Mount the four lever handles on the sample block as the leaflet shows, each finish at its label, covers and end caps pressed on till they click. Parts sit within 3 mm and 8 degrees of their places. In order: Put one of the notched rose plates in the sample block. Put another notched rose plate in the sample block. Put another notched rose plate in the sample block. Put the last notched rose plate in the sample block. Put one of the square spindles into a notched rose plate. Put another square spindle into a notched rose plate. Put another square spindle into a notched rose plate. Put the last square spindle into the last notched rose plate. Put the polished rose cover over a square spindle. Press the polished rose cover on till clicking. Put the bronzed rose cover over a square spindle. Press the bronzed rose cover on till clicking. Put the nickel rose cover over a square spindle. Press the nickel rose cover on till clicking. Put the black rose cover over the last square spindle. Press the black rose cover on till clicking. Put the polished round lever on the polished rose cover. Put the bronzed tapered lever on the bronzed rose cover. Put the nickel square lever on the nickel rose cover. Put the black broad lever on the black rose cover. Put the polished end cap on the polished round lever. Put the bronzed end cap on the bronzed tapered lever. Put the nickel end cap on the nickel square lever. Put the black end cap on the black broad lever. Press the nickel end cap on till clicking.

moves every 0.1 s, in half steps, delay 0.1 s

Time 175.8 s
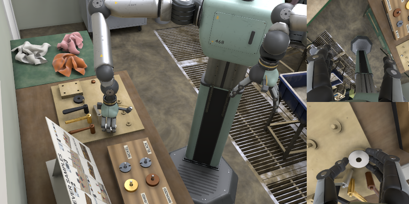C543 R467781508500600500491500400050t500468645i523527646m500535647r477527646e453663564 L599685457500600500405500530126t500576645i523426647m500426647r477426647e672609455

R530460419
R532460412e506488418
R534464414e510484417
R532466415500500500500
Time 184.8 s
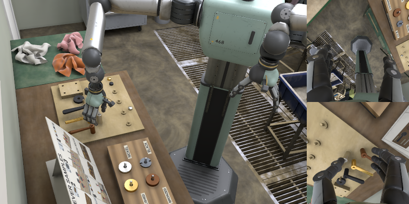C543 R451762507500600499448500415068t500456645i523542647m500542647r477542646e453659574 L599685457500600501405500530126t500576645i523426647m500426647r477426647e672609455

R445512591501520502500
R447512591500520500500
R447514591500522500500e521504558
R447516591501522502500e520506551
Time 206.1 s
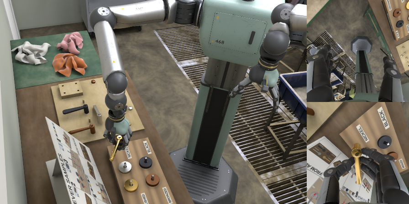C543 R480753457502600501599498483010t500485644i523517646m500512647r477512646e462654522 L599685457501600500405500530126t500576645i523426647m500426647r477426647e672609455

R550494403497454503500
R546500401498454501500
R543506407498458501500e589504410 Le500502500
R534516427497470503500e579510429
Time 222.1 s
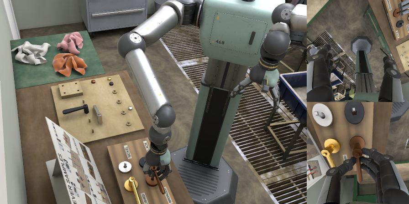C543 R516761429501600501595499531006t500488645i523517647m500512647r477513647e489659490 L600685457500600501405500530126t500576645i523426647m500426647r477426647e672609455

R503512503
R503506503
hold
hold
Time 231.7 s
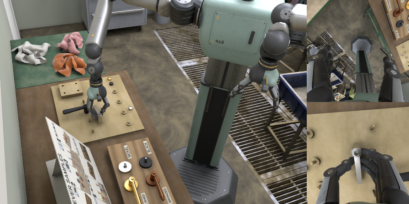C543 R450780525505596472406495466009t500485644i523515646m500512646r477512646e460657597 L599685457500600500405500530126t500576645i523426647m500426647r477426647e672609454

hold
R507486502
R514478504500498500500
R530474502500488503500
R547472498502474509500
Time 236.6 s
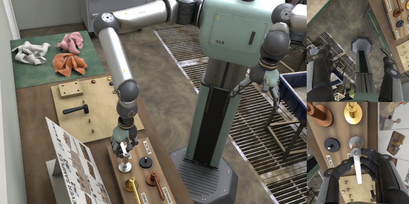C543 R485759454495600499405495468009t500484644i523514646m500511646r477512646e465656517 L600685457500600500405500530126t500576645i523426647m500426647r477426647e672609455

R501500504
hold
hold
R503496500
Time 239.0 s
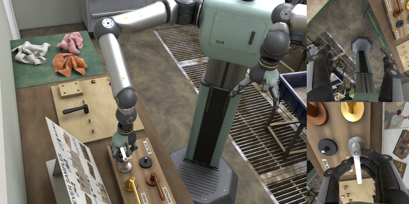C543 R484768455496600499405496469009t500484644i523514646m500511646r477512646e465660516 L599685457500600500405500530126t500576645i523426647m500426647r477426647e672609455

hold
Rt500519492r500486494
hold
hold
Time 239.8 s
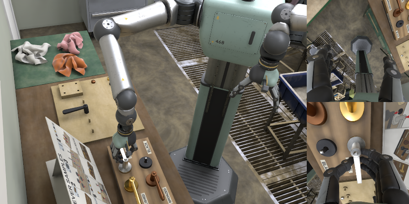C543 R484769455496600499405496469011t500483645i523515646m500512646r477512646e465661516 L599685457500600500405500530126t500576645i523426647m500426647r477426647e672609455

Rt500500499
Rt500499500i500501500m500501500r500501500
Rt500495500i500505500m500505500r500505500
Rt500491500i500510500m500510500r500510500
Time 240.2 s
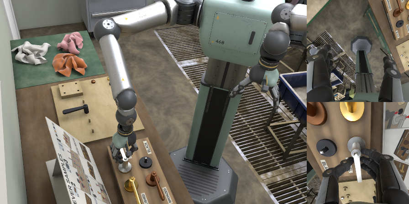C543 R484769455496600499405496469014t500482644i523516646m500513646r477514647e466661516 L599685457500600500405500530126t500576645i523426647m500426647r477426647e672609455

Ri500508500
Rt500496500i500503500
Rm500503500
hold
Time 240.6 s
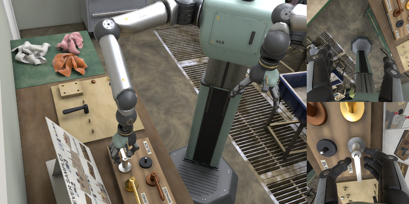C543 R484769455496600499405496469031t500474645i523525646m500522646r477523647e466661516 L599685457500600500405500530126t500576645i523426647m500426647r477426647e672609455

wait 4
R500500503
hold
hold
hold
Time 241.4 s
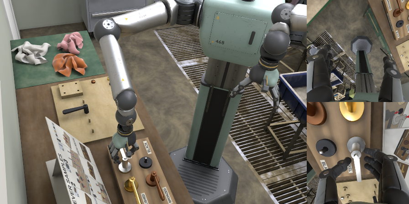C543 R484769455496600499405496469032t500474645i523524646m500524647r477524647e466661516 L599685457500600500405500530126t500576645i523426647m500426647r477426647e672609455

R503484503t500499500i500502500m500502500r500502500
R501470504498502501500
R493462513498512501500
R481464528499528498500
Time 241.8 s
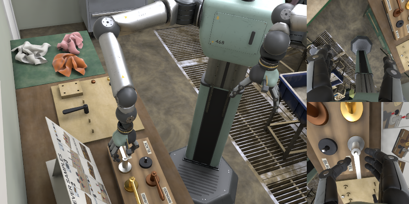C543 R484765455496600498405495471034t500473645i523525646m500525647r477525647e465659517 L599685457500600501405500530126t500576645i523426647m500426647r477426647e672609455

R473476540497552497500
R469488545497572497500
R469496548497582497500
R469498548497584497500
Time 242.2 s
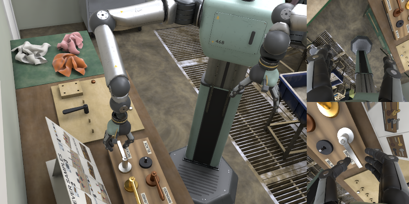C543 R478761464497600498401497513035t500473645i523526646m500525647r477525647e460658526 L599685457500600500405500530126t500576645i523426647m500426647r477426647e672609455

R468498546497582497500
R469496545497582497500e485500545
R469498548499582496500
R471498547499582496500
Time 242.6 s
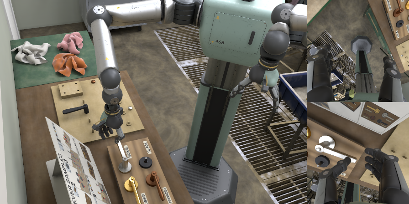C543 R471761474498600498428500569035t500473645i523526646m500526647r477525647e456660538 L599685457500600501405500530126t500576645i523426647m500426647r477426647e672609455

R469500548499582496500
R468500546499582496500
R468500546500584497500
R469500545500582497500
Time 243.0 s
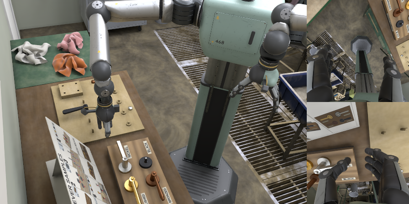C543 R463761484501600498483502599035t500473645i523526646m500526647r477525647e453661550 L599685457500600501405500530126t500576645i523426647m500426647r477426647e672609455

R471500547500582497500
R471502547502582496500
R468502546502582496500
R468502546500584497500
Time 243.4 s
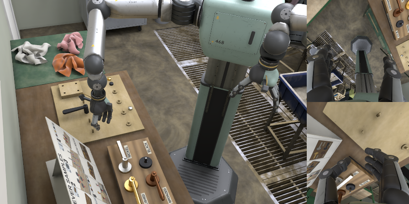C543 R457762494502600498544501590035t500473645i523526646m500526647r477525647e453661561 L599685457500600500405500530126t500576645i523426647m500426647r477426647e672609455

R468502546500582497500
R471502547502582496500
R469502548503584495500
R469502548505582496500
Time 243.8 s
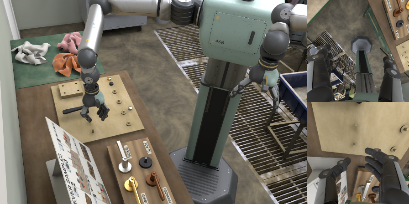C543 R449763504504600497589498546035t500473645i523526646m500526647r477525647e453661571 L599685457500600500405500530126t500576645i523426647m500426647r477426647e672609455

R469502545503582497500
R469504545503582497500
R471504547505582496500
R469504548505582496500
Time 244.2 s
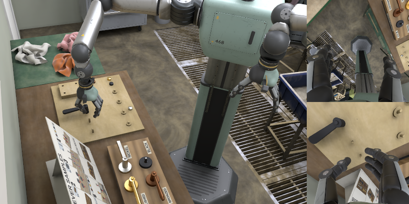C543 R442764513505600498599494486035t500473645i523526646m500526647r477525647e454660578 L599685457500600500405500530126t500576645i523426647m500426647r477426647e672609455

R469506548505582496500
R469506548505584496500
R469508548505584496500
R471508544505578496500
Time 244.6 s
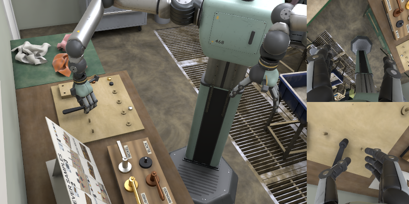C543 R435766524507600498571493430035t500473645i523526646m500526647r477525647e456659584 L599685457500600500405500530126t500576645i523426647m500426647r477426647e672609454

R474508538503566497500
R479506532504548499500
R487508526503526500500e503506503
R491508518500508500500e501508502
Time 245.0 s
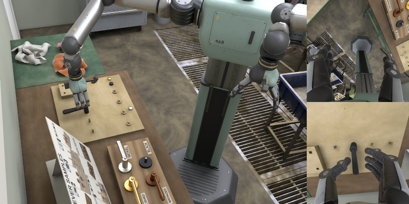C543 R429768531508600497534495406035t500473645i523526646m500526647r477525647e456658587 L599685457500600500405500530126t500576645i523426647m500426647r477426647e672609454

R494506512
R499502506
R503502503
hold
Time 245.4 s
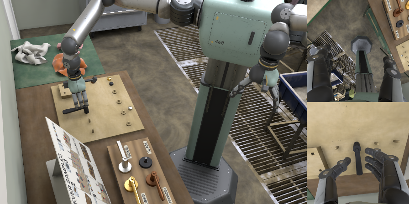C543 R428770533509600497533494406035t500473645i523526646m500526647r477525647e457659588 L599685457500600500405500530126t500576645i523426647m500426647r477426647e672609455

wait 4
R503496500
hold
hold
R504498502
hold
R501500502
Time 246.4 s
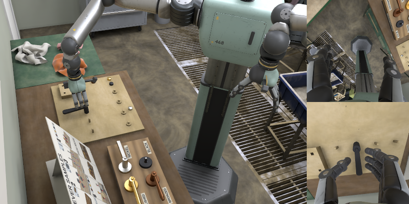C543 R428770533509600497533494406035t500473645i523526646m500526647r477525647e457659588 L599685457500600500405500530126t500576645i523426647m500426647r477426647e672609455

R498514501500498500500
R498530501
R498536501500498500500
R501530502
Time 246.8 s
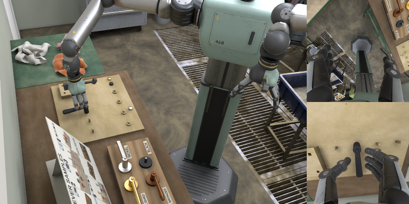C543 R428773533509600497534494406035t500473645i523526646m500526647r477525647e456660586 L599685457500600500405500530126t500576645i523426647m500426647r477426647e672609455

R504520502
R504508502
R501502502
hold
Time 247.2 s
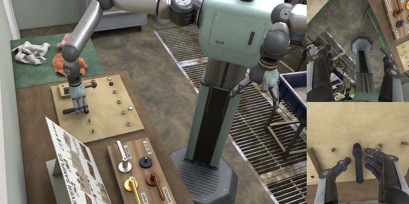C543 R428779533509600497534494406035t500473645i523526646m500526647r477525647e455661583 L599685457500600501405500530126t500576645i523426647m500426647r477426647e672609455

hold
Rt500501500i500499500m500498500r500498500
Rt500504500i500495500m500495500r500495500
Rr500495500
Rt500504500i500495500m500495500r500495500
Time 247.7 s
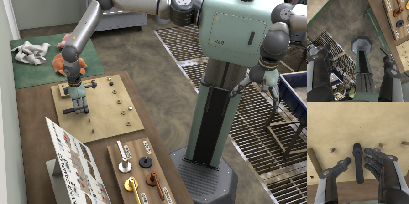C543 R427779533509600497534494406030t500475645i523523646m500523647r477523647e455661583 L599685457500600500405500530126t500576645i523426647m500426647r477426647e672609455

Rt500504500i500495500m500495500r500495500
Rt500504500i500495500m500495500r500495500
Rt500504500i500495500m500495500r500495500
Rt500504500i500501500m500495500r500494500
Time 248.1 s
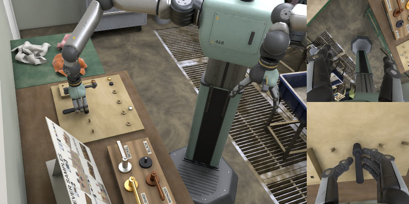C543 R428779533509600497534494406020t500479645i523519647m500517647r477517647e455661583 L599685457500600500405500530126t500576645i523426647m500426647r477426647e672609455

Rt500504501m500495500r500494500
Rt500504501i500502500m500495500r500500499
R503498503t500499500i500499500m500499500r500498499
Rt500508497i500494499m500495498r500493498
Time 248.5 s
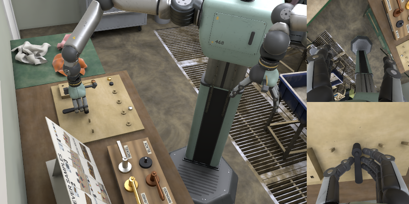C543 R428779533509600497534494406013t500483646i523520647m500514647r477515647e455661583 L599685457500600500405500530126t500576645i523426647m500426647r477426647e672609455

Rt500516492i500490497m500491496r500488496
Rt500522489i500488496m500487495r500486495
Rm500488495
Rt500521490i500488496m500487495r500486495
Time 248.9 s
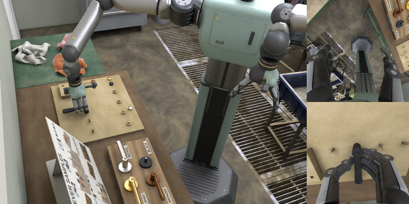C543 R428779533509600497534494406011t500484644i523517646m500513646r477513647e455661583 L599685457500600501405500530126t500576645i523426647m500426647r477426647e672609455

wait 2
R503486503
R504470502
R512452496500498500500
R524442488498490501500
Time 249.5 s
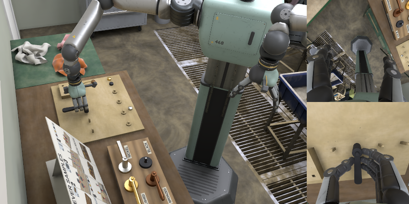C543 R428776533509600497534494406010t500484644i523517647m500512647r477513647e456660585 L599685457501600501405500530126t500576645i523426647m500426647r477426647e672609455

R545450479497460503500
R559466468495430504500
R564476461495416504500
R563480460494414505500
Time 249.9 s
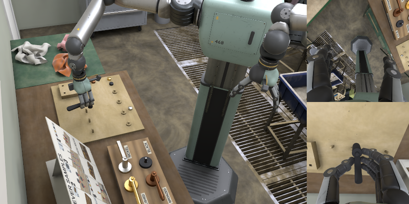C543 R436767529508600497559493420010t500484644i523517646m500512647r477513647e457658589 L599685458500600500405500530126t500576645i523426647m500426647r477426647e672609455

R560484462495416504500
R561484464495416504500
R561484464495416504500
R561484464495414504500
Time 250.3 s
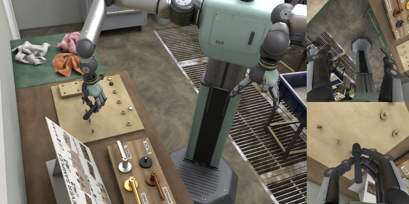C543 R448764520506600498596494472010t500484644i523517646m500512647r477513647e456658586 L599685457501600501405500530126t500576645i523426647m500426647r477426647e672609455

R558486461495414504500
R557488459495414504500
R556486458495414504500
R554486459498414504500
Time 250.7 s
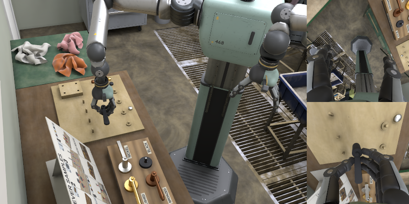C543 R461762511504600497593497536010t500484644i523517646m500512647r477513647e455660580 L599685457500600500405500530126t500576645i523426647m500426647r477426647e672609455

R553486460498414504500e492510445
R554488459497414505500e495506445
R551488459497416505500
R553488460498414504500
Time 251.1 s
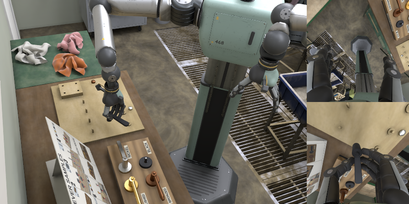C543 R471760502502600497552501585010t500484644i523517646m500512647r477513647e453662570 L599685457500600500405500530126t500576645i523426647m500426647r477426647e672609455

R549488458498414504500
R547490457501416504500
R549490456501414504500e505502427
R547490457501414504500e508494427
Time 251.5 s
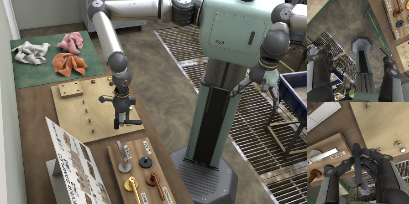C543 R482758493500600498489502599010t500484644i523517646m500512647r477513647e453665557 L599685457500600500405500530126t500576645i523426647m500426647r477426647e672609455

R546488455500414503500e511484427
R545490456501414504500e514476425
R542490456501414504500e519470421
R541492455501414504500e523474423
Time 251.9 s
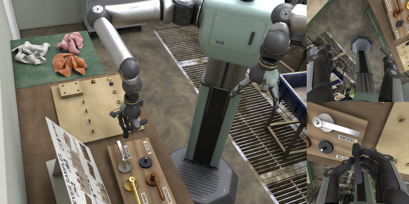C543 R491757483498600498431500573010t500484644i523517646m500512647r477513647e455661541 L599685457500600500405500530126t500576645i523426647m500426647r477426647e672609455

R539492453501414504500e525484429
R541492455503416503500e527490435
R541494455503416503500e533478432
R536496453503418503500e536472433
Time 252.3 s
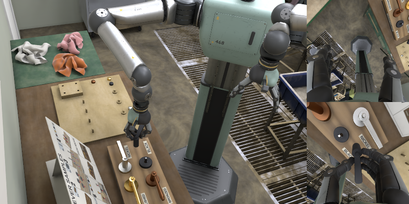C543 R499756472497600498401497516010t500484644i523517646m500512647r477513647e460657526 L599685457500600500405500530126t500576645i523426647m500426647r477426647e672609455

R530500458503440503500e535484441
R526506466501464502500
R516512482500482500500
R506518495
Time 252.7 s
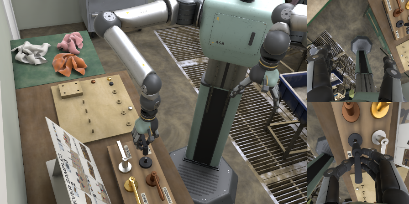C543 R505757462495600498405495470010t500484644i523517646m500512647r477513647e467654514 L600685457500600500405500530126t500576645i523426647m500426647r477426647e672609455

R503512503
R501504504
R501500502
hold
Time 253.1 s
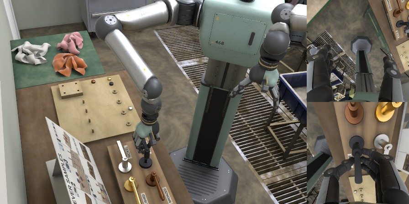C543 R506760462496600498405495468010t500484644i523517646m500512647r477513647e467655513 L599685457500600500405500530126t500576645i523426647m500426647r477426647e672609455

hold
hold
hold
hold
R501496504
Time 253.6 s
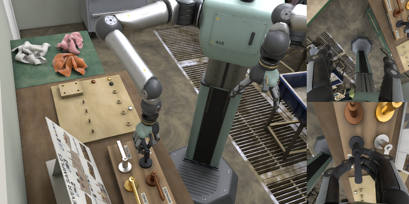C543 R506760461496600498405495468010t500484644i523517646m500512647r477513647e467656513 L599685457500600501405500530126t500576645i523426647m500426647r477426647e672609455

R501496504501500502500
hold
R501496502
hold
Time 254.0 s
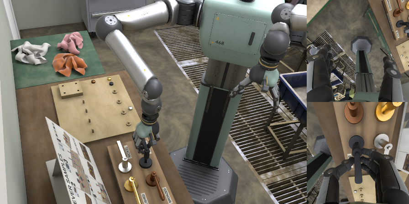C543 R506760462495600499405495468010t500484644i523517646m500512647r477513647e468655512 L599685457500600501405500530126t500576645i523426647m500426647r477426647e672609455

hold
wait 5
R500500500498496501500
R498504501498494501500
R498504501
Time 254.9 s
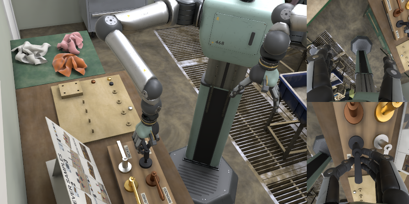C543 R506761462495600498406494466010t500484644i523517646m500512647r477513647e468656513 L599685457500600501405500530126t500576645i523426647m500426647r477426647e672609455

R501504502
R503508503
R503510503
R501506502
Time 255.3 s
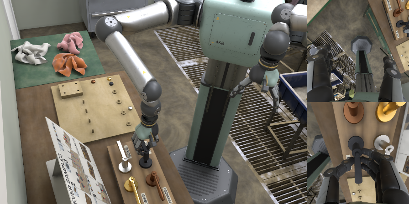C543 R505763462495600498406494465010t500484644i523517646m500512647r477513647e468657512 L599685457500600500405500530126t500576645i523426647m500426647r477426647e672609455

Rt500520491m500487494r500486494
hold
hold
R501504502
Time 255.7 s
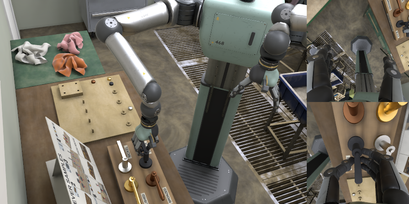C543 R505764462495600498406494465010t500484644i523516646m500512646r477513647e468657512 L599685457500600501405500530126t500576645i523426647m500426647r477426647e672609455

R501512502
R503514503
R503512503
R501508502
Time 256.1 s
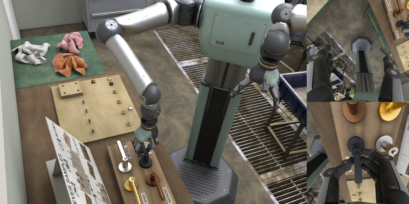C543 R505767462495600498406494465010t500484644i523516646m500512646r477513647e468659512 L599685457500600500405500530126t500576645i523426647m500426647r477426647e672609455

R501504502
hold
hold
hold
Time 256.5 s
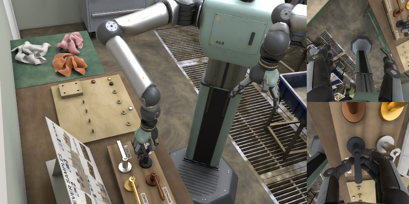C543 R505768462495600498406494465010t500484644i523516646m500512646r477513647e468660512 L599685457500600500405500530126t500576645i523426647m500426647r477426647e672609455

R501500502t500510496i500494498m500493497r500493497
Rt500501500i500499500m500499500r500499500
Rt500499500i500501500m500501500r500501500
hold
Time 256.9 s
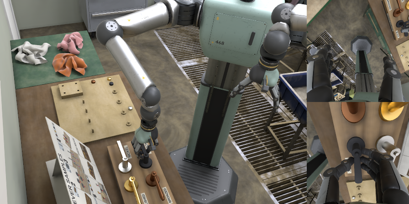C543 R505769462495600498406494465013t500483645i523517647m500513647r477513647e468660512 L600685457500600500405500530126t500576645i523426647m500426647r477426647e672609455

R503498500t500500499i500501500m500501500r500501500
Rt500499500i500501500m500501500r500501500
Rt500495500i500505500m500505500r500505500
Rt500491500i500508500m500510500r500510499
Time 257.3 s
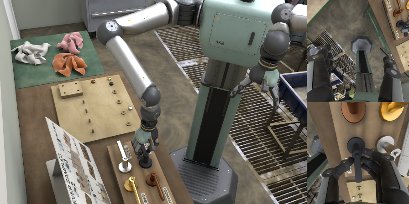C543 R505769461495600498406494465015t500481645i523518647m500514647r477515647e468660511 L599685457500600501405500530126t500576645i523426647m500426647r477426647e672609455

Rt500493500i500506500
Rt500496500i500502500
Rt500499500r500502500
hold
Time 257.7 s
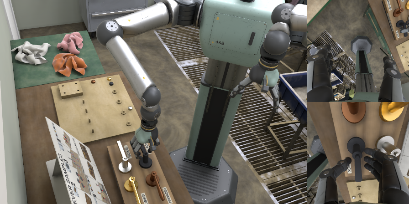C543 R505769462495600498406494465032t500474645i523524647m500524647r477524647e468660511 L600685457500600500405500530126t500576645i523426647m500426647r477426647e672609455

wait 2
R501484502
R501470502
R501466502
R501470504
